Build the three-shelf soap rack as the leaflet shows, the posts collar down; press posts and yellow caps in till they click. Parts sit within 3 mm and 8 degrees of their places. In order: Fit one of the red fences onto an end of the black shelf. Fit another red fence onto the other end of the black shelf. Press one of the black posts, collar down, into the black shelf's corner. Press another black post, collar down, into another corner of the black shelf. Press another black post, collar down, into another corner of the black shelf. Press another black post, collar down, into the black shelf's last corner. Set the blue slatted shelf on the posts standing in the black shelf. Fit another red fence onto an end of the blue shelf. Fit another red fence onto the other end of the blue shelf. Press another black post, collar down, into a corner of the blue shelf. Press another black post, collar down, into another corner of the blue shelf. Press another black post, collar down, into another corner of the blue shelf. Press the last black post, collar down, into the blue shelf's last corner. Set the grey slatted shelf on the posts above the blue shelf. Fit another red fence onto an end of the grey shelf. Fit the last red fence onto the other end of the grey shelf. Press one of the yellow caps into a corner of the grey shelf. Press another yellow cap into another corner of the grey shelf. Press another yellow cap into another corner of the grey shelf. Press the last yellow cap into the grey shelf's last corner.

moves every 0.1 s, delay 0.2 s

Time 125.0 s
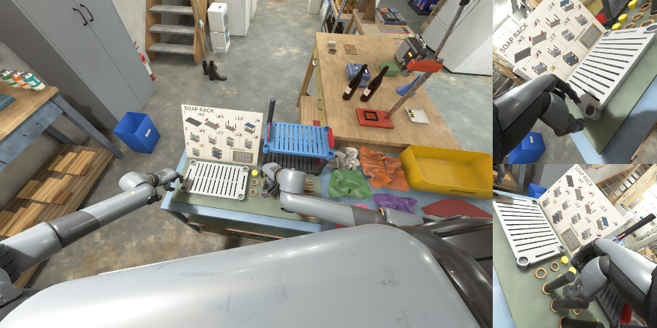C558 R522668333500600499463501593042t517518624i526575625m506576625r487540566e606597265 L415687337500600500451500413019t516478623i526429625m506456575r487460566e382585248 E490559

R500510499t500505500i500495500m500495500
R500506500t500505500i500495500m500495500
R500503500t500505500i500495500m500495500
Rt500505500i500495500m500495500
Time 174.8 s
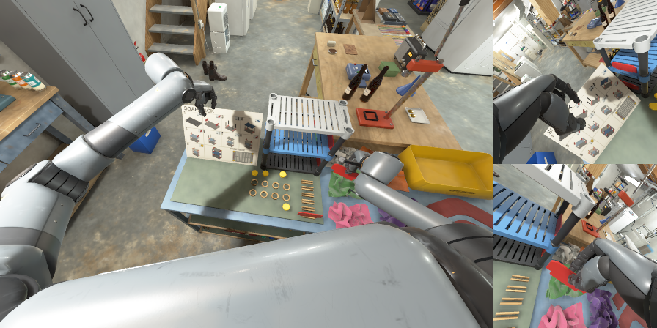C558 R604642339500600501556499583000t517539623i524554624m506554624r487542557e621572234 L462611382499600502453501412019t517478624i526429625m506456575r487460566e401578287 E490559

R526458524500512499500e506491521
R526459524500513499500e506490524
R525458525500514499500e505490527
R522460525501515499500e504489529
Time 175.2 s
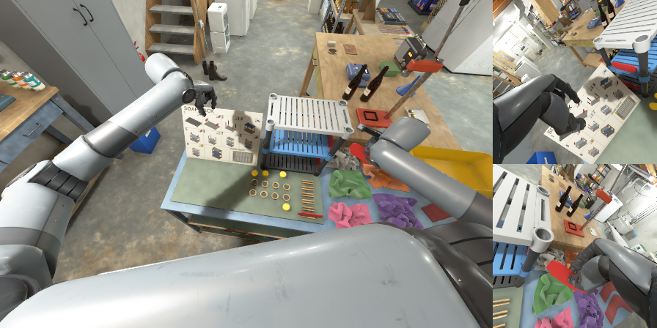C558 R615623350500600501572499570000t517539623i524554624m506554624r487542557e623568243 L462611382499600502453501412019t517478624i526429625m506456575r487460566e401578287 E490559

R517462526501517499500
R511468524500517499500
R506474523500516499500
R499479523501515499500
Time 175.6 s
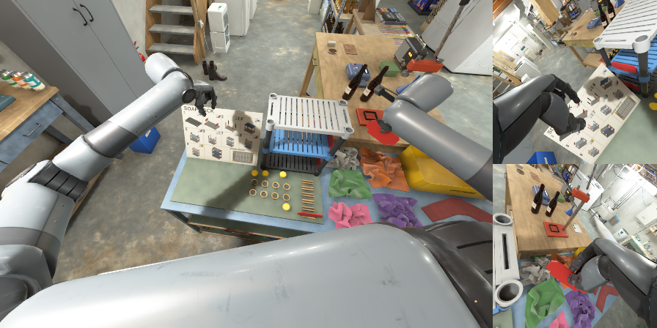C558 R623607361501600502587498550000t517539623i524554624m506554624r487542557e624564258 L462611382499600502453501412019t517478624i526429625m506456575r487460566e401578287 E490559

R493479525501516499500
R487482525501518500500
R480487526501518500500
R473493525501518499500
